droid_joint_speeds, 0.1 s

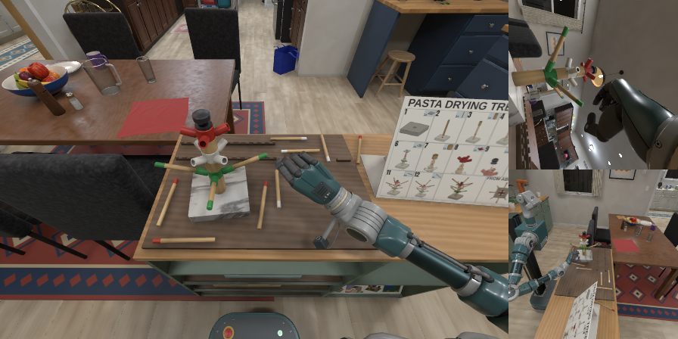R joints 6 66 -34 129 41 24 -32, 450 -74 177, 87 48 -13, -24 64 73, 8, tips 18 30 106, 18 64 108, 6 43 74, -10 40 66, -21 39 59. Torso joints 618. Base. Head 0 50. Camera 128 -5 535, 64 0 -77, 0 -100 0

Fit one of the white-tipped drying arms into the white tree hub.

[1.52, 0.38, -1.14, -0.39, -2.03, 0.13, 2.64, 0.92, 0.000, 0.000, 0.000, 0.000, 0.000, 0.000, 0.000, 0.000, 0.000, 0.000, 0.000, 0.000, 0.000, 0.000, 0.000, -0.008, 0.000, 0.000, 0.00, 0.00, 0.00]
